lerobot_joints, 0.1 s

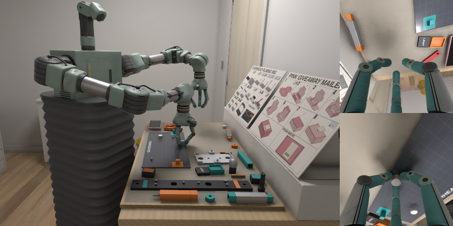R joints 74 -13 -88 71 -141 110 18, 436 174 33, -1 0 -100, -86 -51 1, 22, tips 0 -19 145, 16 9 145, -18 9 146. L joints 122 72 -123 114 -116 101 -123, 409 417 164, 3 2 -100, -66 -75 -3, 28, tips 0 23 146, 18 -11 146, -18 -11 146. Torso joints 426. Base. Camera 935 -778 455, -50 83 -25, 86 52 1
{"right_j1.pos": 74.3, "right_j2.pos": -13.3, "right_j3.pos": -87.7, "right_j4.pos": 71.0, "right_j5.pos": -141.5, "right_j6.pos": 109.8, "right_j7.pos": 17.6, "right_grip.pos": 16, "right_thumb_x.pos": 0.0, "right_thumb_y.pos": -18.9, "right_thumb_z.pos": 144.9, "right_index_x.pos": 15.9, "right_index_y.pos": 8.6, "right_index_z.pos": 145.1, "right_middle_x.pos": -18.3, "right_middle_y.pos": 9.4, "right_middle_z.pos": 145.7, "left_j1.pos": 122.2, "left_j2.pos": 72.4, "left_j3.pos": -123.5, "left_j4.pos": 114.0, "left_j5.pos": -115.8, "left_j6.pos": 100.6, "left_j7.pos": -123.4, "left_grip.pos": 19, "left_thumb_x.pos": 0.0, "left_thumb_y.pos": 22.9, "left_thumb_z.pos": 145.9, "left_index_x.pos": 18.3, "left_index_y.pos": -10.7, "left_index_z.pos": 145.5, "left_middle_x.pos": -18.3, "left_middle_y.pos": -10.7, "left_middle_z.pos": 145.6, "t1.pos": 425.9, "forward.pos": 0.0, "left.pos": 0.0, "turn_left.pos": 0.0}

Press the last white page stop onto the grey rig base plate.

{"right_j1.pos": 76.1, "right_j2.pos": -12.4, "right_j3.pos": -87.1, "right_j4.pos": 73.3, "right_j5.pos": -140.6, "right_j6.pos": 111.4, "right_j7.pos": 18.0, "right_grip.pos": 20, "right_thumb_x.pos": 0.0, "right_thumb_y.pos": -21.9, "right_thumb_z.pos": 145.4, "right_index_x.pos": 19.4, "right_index_y.pos": 11.1, "right_index_z.pos": 145.6, "right_middle_x.pos": -19.6, "right_middle_y.pos": 10.5, "right_middle_z.pos": 145.7, "left_j1.pos": 116.5, "left_j2.pos": 71.1, "left_j3.pos": -124.2, "left_j4.pos": 102.4, "left_j5.pos": -116.0, "left_j6.pos": 92.5, "left_j7.pos": -136.5, "left_grip.pos": 23, "left_thumb_x.pos": 0.0, "left_thumb_y.pos": 24.6, "left_thumb_z.pos": 146.4, "left_index_x.pos": 21.3, "left_index_y.pos": -12.3, "left_index_z.pos": 146.5, "left_middle_x.pos": -20.9, "left_middle_y.pos": -12.4, "left_middle_z.pos": 146.5, "t1.pos": 425.9, "forward.pos": 0.0, "left.pos": 0.0, "turn_left.pos": 0.0}
